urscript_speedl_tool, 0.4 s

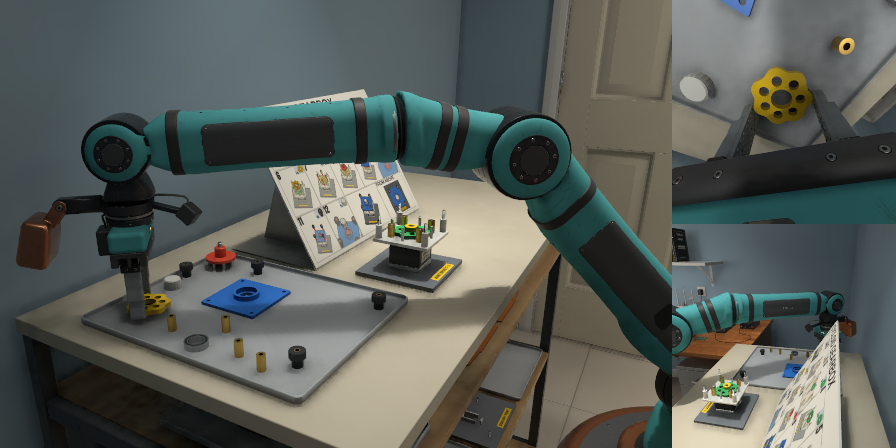R -286 373 762, 0 100 0, 20 0 -98, 61. Base. Camera 399, 0 32 95, 100 0 0

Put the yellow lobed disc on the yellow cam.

speedl(in_tool([0.187, -0.029, -0.104, 0.00, 0.00, -0.41]), a=5)
rq_move(118)
set_base([0.000, 0.000, 0.000])
